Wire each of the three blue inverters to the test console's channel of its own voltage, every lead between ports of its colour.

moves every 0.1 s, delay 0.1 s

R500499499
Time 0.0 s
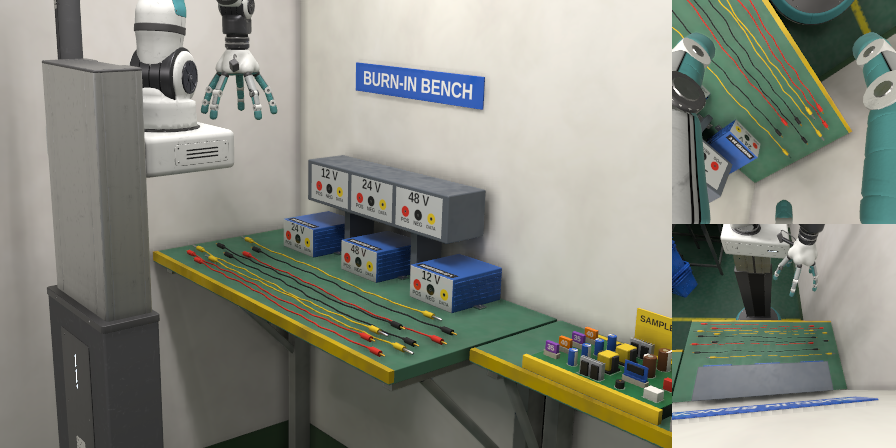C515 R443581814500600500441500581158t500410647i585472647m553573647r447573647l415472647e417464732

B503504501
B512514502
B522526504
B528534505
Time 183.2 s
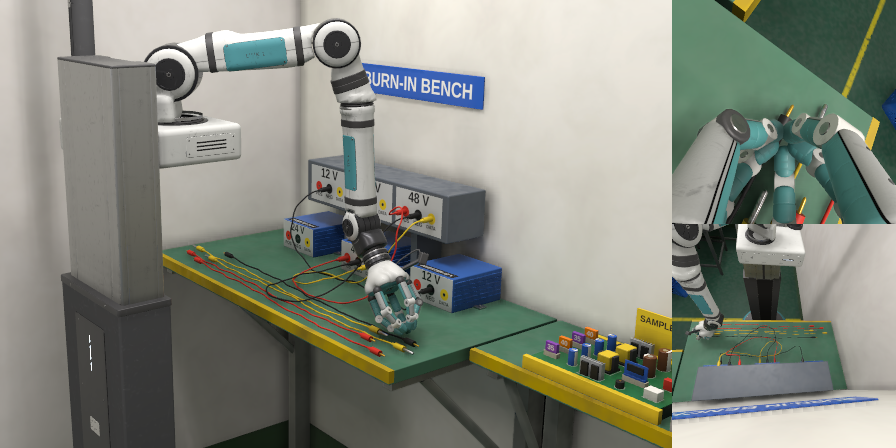C515 R541683713537577448409520465009t500487645i511496645m507509645r492510646l489496646e501535746

R499496500t500498502i502500502m501502502r500501501l499500501
Rt500501502i500500502m500500502r501499501l501501501
Rt500501500i499501500m500499500r501499499l502501499
Rt500501500i499500500m500499500r500499500l501501500
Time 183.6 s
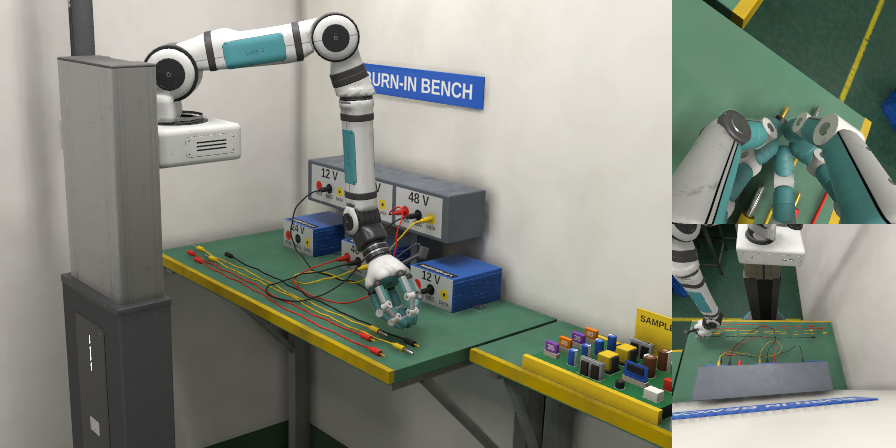C515 R541681713537577448409520465011t500486647i512496647m507511646r492511647l488496647e501532746

R499503499t500501499i499501499m499499499r501499499
R500507499t500504499i495502498m497496498r503496498l505502498
R500510499t500501500i499500500m500499500r501500500l501500500
R499512500t500501500i498501499m499498499r501499499l502501499
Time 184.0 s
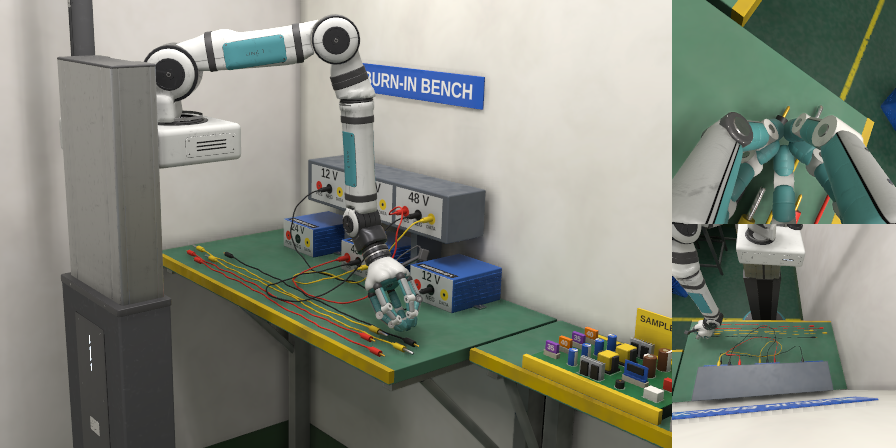C515 R541683713537577448409520465009t500487646i511496646m507510646r493510646l489496647e501534746

R499511500t500503499i495502498m497496498r503496498l505502498
R499508500t500499500i502500500m501501500r499501500l498499500
R499504500t500495500i506498500m503504500r497504500l494498500
Rt500492500i509497500m505507500r492508501l488497500
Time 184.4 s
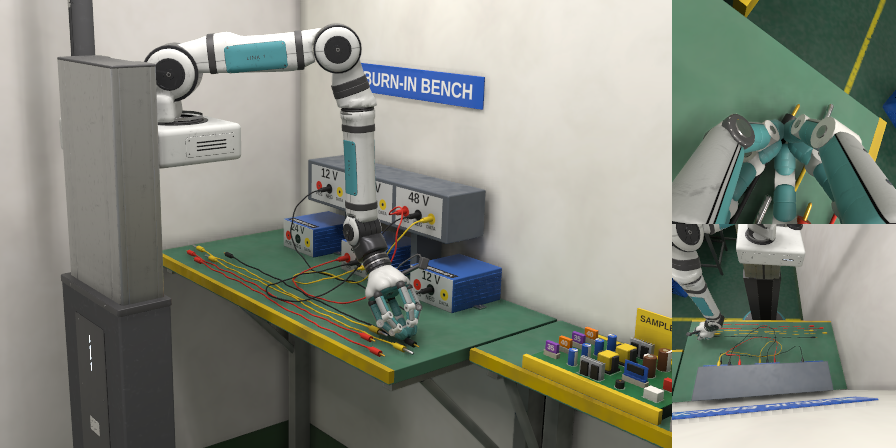C515 R541687713537577447409520465008t500487647i511496647m507509646r495509645l491496646e502538746

R499502499t500493500m504506500r491510502l489498500
hold
Rr498502501l498500501
hold
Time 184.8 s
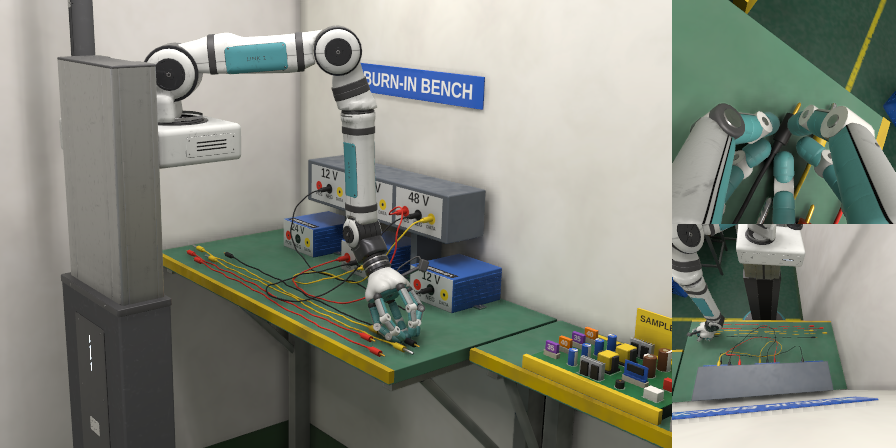C515 R541688713537577448409520465025t500479647i519494646m512516646r488516645l481494645e502539746

R499498500m500501500r499501502l499500502
hold
R499496500
R499495500r499501501
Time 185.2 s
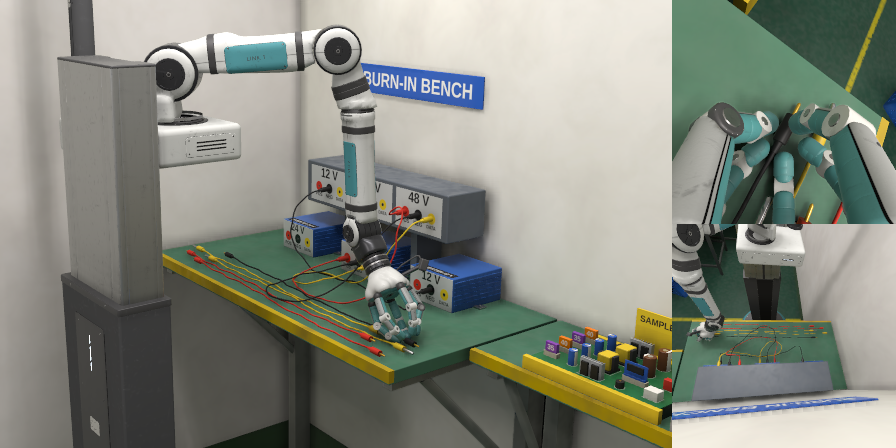C515 R541688713537577448409520465026t500479647i520494647m512517647r487517647l480494647e502539746

Rr500500499l500500499
hold
hold
R499494500
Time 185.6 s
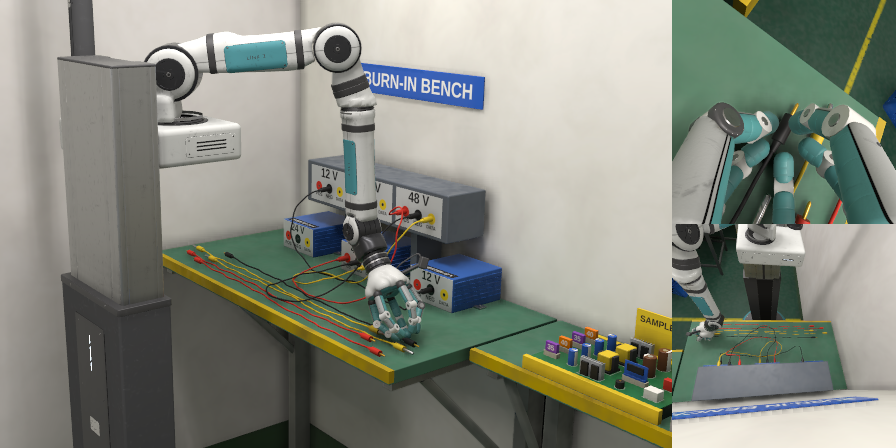C515 R541687713537577448409520465027t500479647i520494647m512517647r487517646l480494646e502538746

R498489501
R495487507
R492486514
R489483520
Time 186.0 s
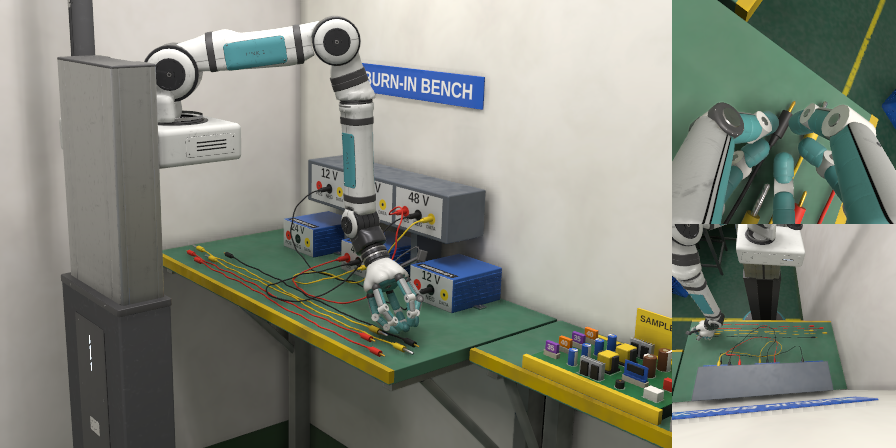C515 R540682715537577448409520465027t500479647i520494647m512517647r487517646l480494646e501534747

R488481523
R489484520
R491488514
R495493507
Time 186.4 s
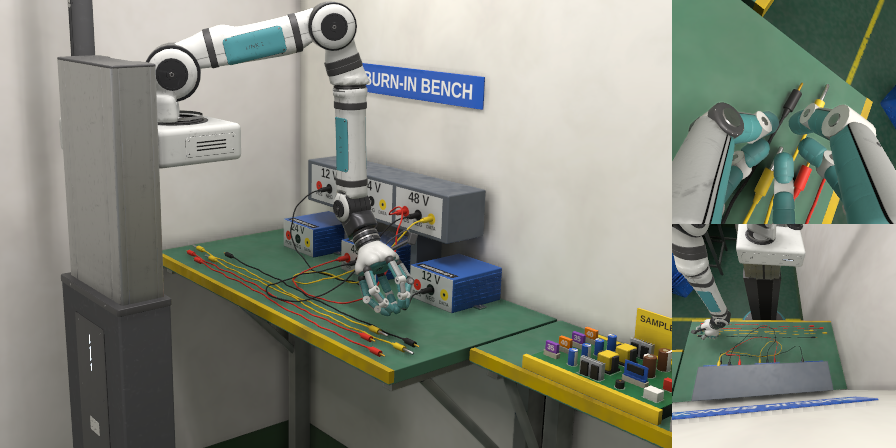C515 R535675724537577448409520465027t500479647i520494647m512517647r487517646l480494646e499527755

hold
hold
R502501493
R505502487
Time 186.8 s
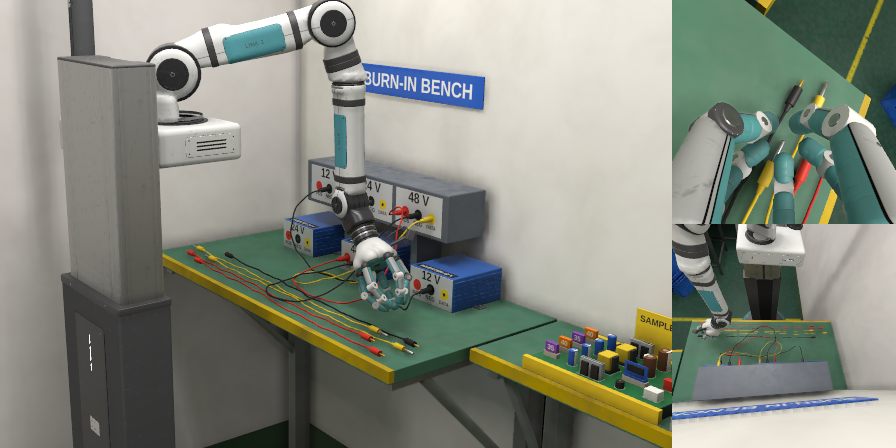C515 R535674725537577448409520465027t500479647i520494647m512517647r487517646l480494646e498525756

R508505482500501500500
R510508479
R510514478
R509518480
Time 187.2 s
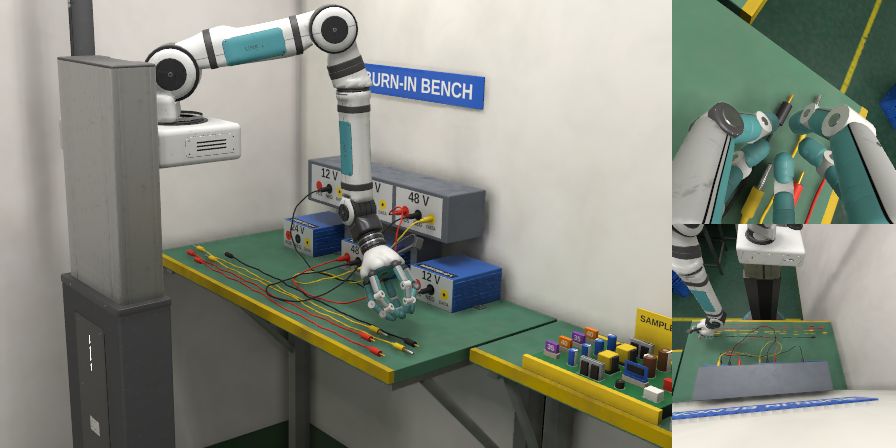C515 R539678717536577447408520466027t500479647i520494647m512517647r487517646l480494646e500528750

R506520486500501500500
R503518492
R501514497
R500510499t500502500i498501500m499499500r501499500l501500500
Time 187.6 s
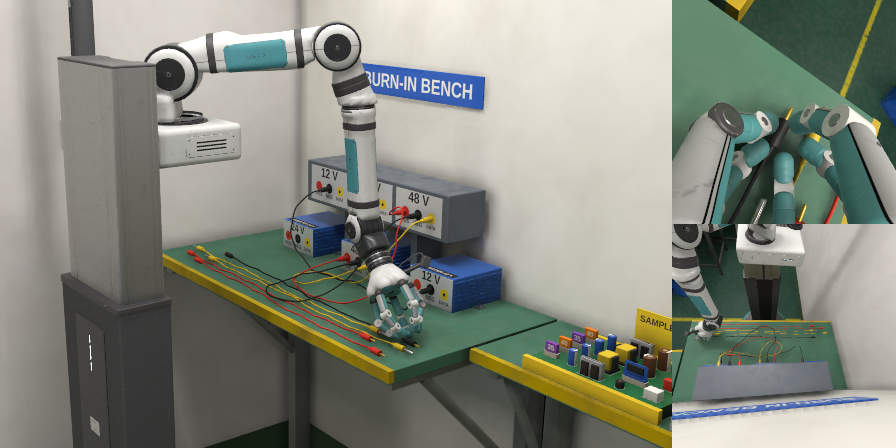C515 R541686712535577447408519467027t500479647i520494647m512517647r487517646l480494646e502537745

R498505500t500506500i495502500m497496500r503497500l505501500
R498502501r504494501l506503501
R499502501t500506500i495502500m497496500l503502501
R499502501t500506500i495502500m497495500r498501501l498501501
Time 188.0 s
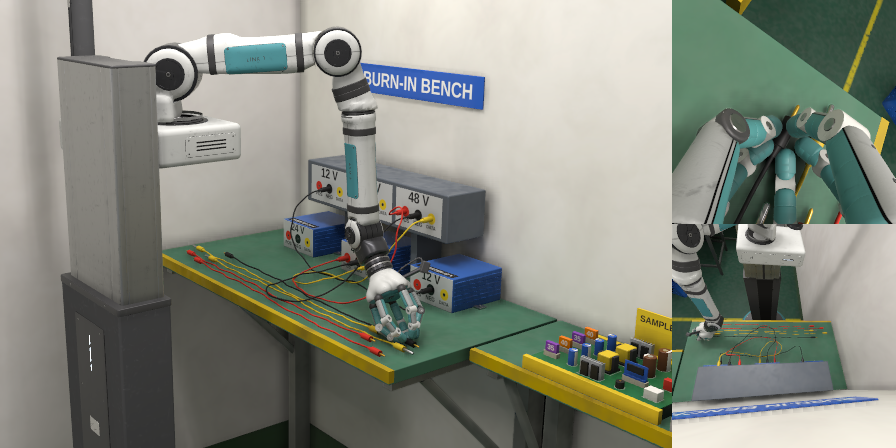C515 R541689712536577447408520467017t500484647i516495647m510514647r492514646l486494646e502540745

Ri495501500m497496500r496502500l496500500
R498501500t500502498i496501497m498497497r501495498l503503498
R498498500t500503496i494502495m496495495r503492496l507504496
R498494501t500501498i498501498m499498498r501494499l504503499
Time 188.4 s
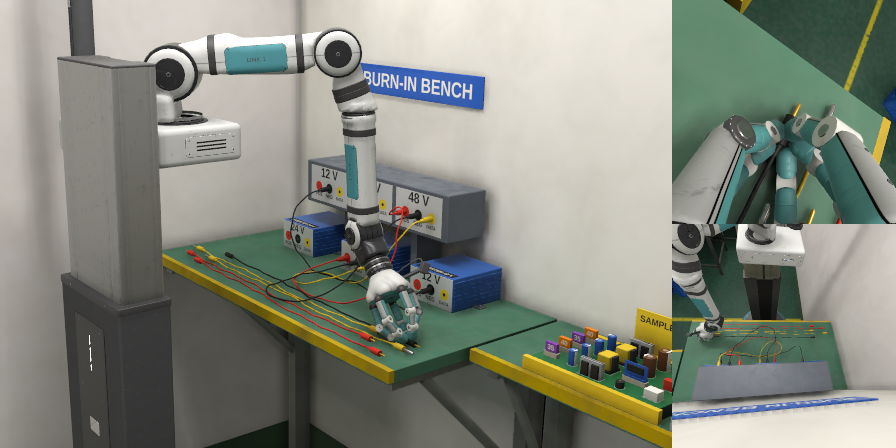C515 R541689712536577447408520467010t500488646i511496646m507510646r493513646l487494645e502540745

R499488500i499500499m499499499
R499485500
R499483500
R499484500
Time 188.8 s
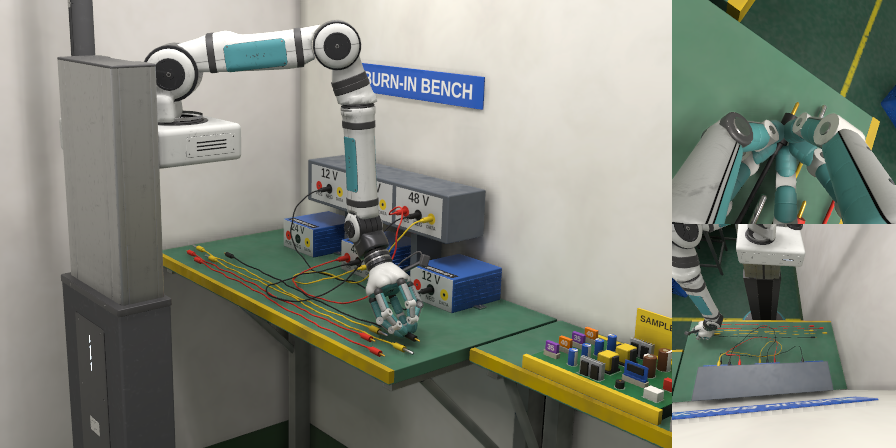C515 R541684712536577447408520467010t500488646i511496645m507510645r494512646l487494646e502536745

R499490500i498501499
hold
hold
R493490503500498500500
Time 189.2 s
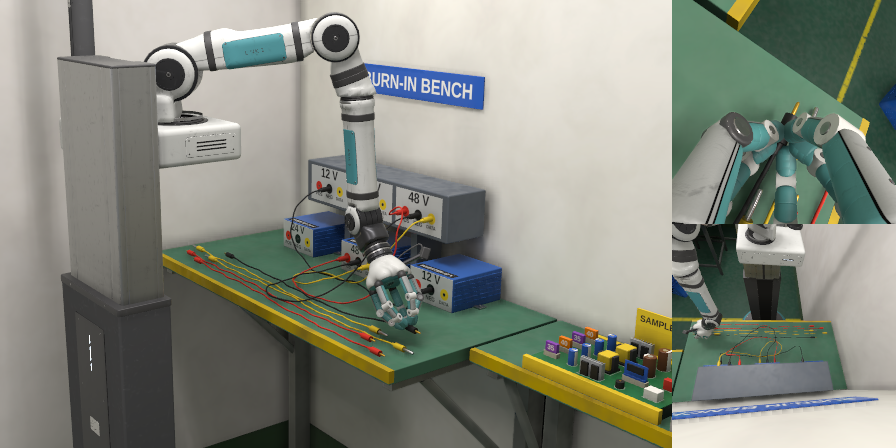C515 R541681712536577447408520467010t500488646i511496645m507510645r494512646l487494646e501532745

R487481507500495500500
R482473513500492499500
R480469518500490499500
R481468522499489500500
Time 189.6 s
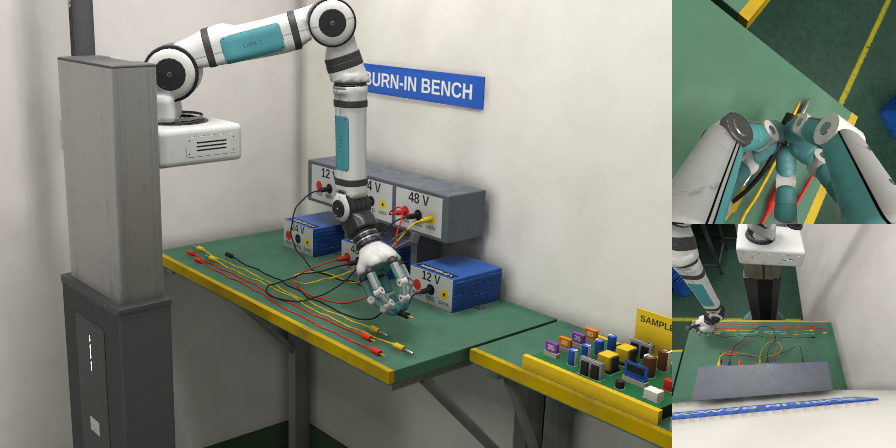C515 R535672717541577450411520458010t500488646i511496645m507510645r494512646l487494646e499525747

R482469524499489500500
R483470527500488500500
R485472530500487500500
R488474532500487500500
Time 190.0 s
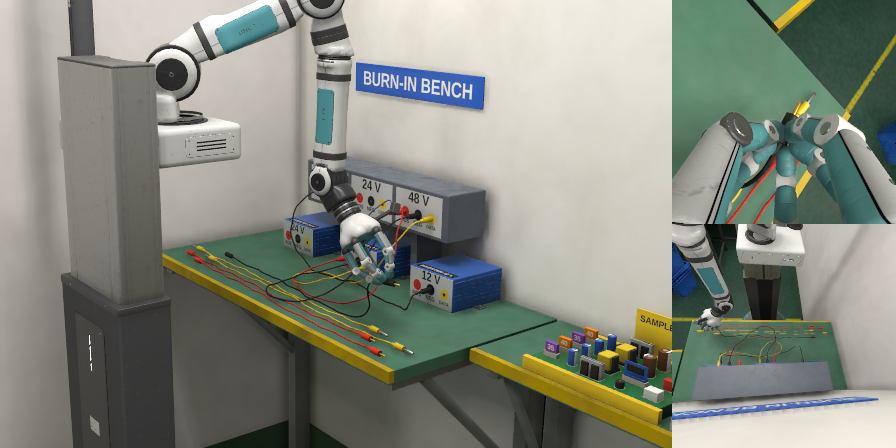C515 R528658729549576458421520443010t500488646i511496645m507510645r494512646l487494646e492511753

R489475533500487500500
R491477535500486500500
R492479536500485500500
R493480537500486500500
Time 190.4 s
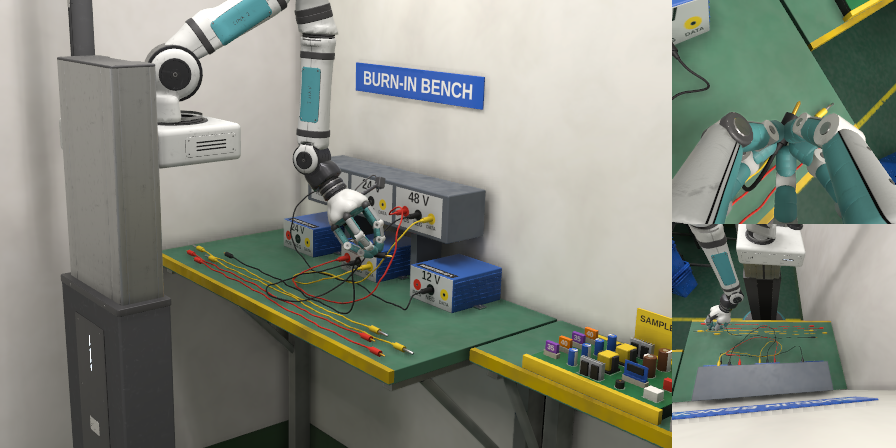C515 R524648744557576469434520427010t500488646i511496645m507510645r494512646l487494646e484500761

R494481538500486500500
R495483538500485500500
R496485538501485500500
R496486539501484500500
